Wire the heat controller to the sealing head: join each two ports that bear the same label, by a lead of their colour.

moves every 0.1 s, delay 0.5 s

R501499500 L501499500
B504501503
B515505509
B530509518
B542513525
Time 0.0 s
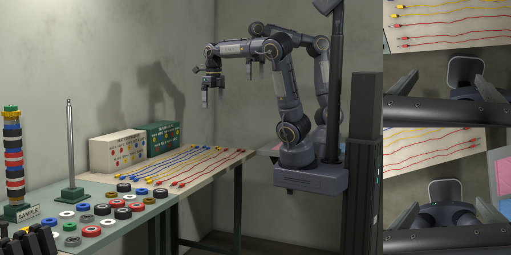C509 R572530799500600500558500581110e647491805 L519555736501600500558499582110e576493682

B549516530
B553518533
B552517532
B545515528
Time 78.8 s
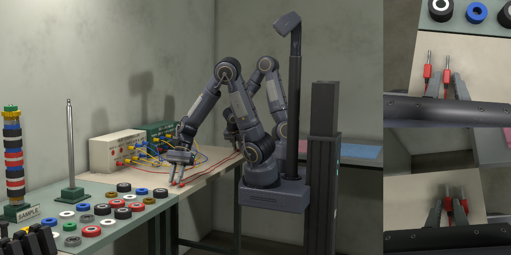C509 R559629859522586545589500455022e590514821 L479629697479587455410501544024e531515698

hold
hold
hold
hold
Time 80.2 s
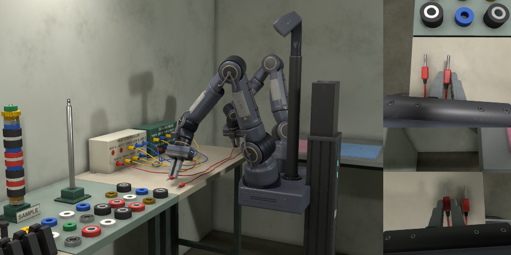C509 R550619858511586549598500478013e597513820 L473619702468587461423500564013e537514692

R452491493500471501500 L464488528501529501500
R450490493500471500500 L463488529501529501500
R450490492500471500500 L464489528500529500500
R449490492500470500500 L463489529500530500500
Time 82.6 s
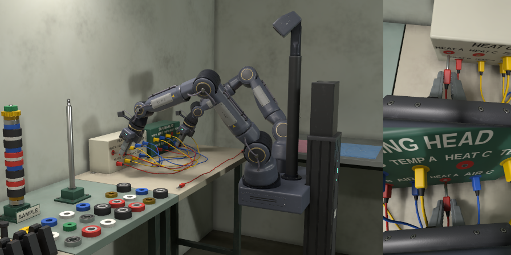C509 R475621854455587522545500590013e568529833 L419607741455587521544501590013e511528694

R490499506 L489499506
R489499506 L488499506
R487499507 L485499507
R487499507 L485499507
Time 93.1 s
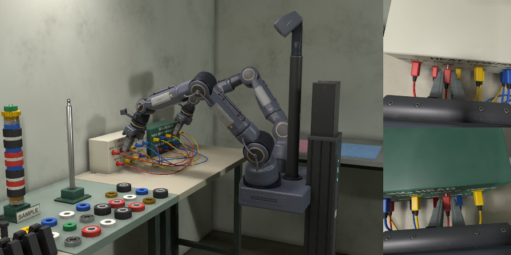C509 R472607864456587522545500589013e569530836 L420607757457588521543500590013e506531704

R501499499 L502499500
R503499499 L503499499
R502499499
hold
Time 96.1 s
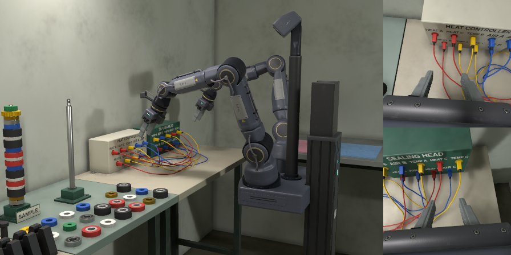C509 R505584853455586523544500590059e608514826 L448584738455586522544500590064e541515684

hold
hold
R501499500
hold
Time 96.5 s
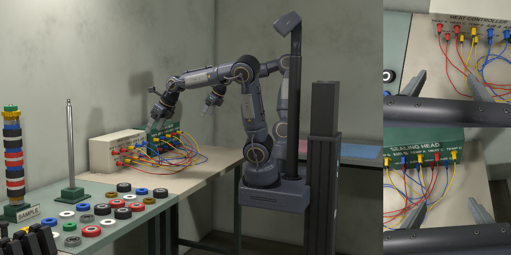C509 R515580851455587522544500590080e616513823 L455580732455587522544499590080e548514681

R500499501
hold
hold
hold
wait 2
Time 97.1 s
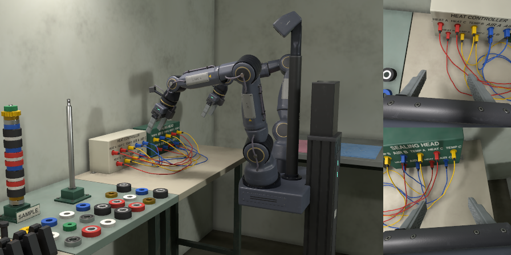C509 R515580851455587522544500590080e616513824 L455580732456587522544499590080e548514681

hold
hold
hold
hold
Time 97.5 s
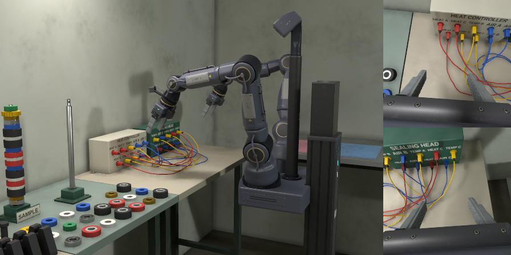C509 R515580851455587522544500590080e616513824 L455580732456587522544499590080e548514681

hold
hold
hold
hold
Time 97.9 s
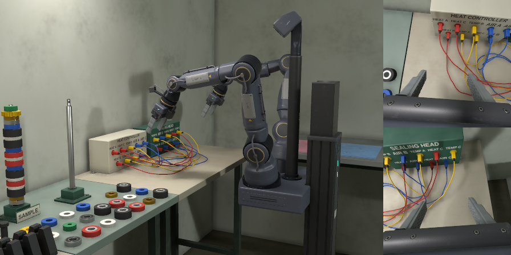C509 R514580851455587522544500590080e616513824 L455580732456587522544499590080e548514681

hold
hold
hold
hold
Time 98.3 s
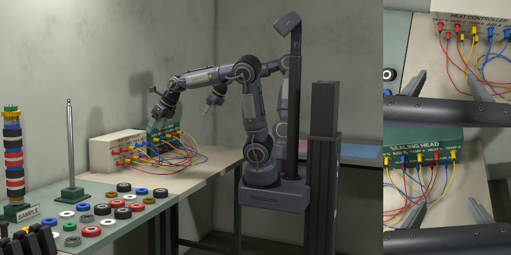C509 R514580851455587522544500590080e616513824 L455580732456587522544499590080e548514681

done
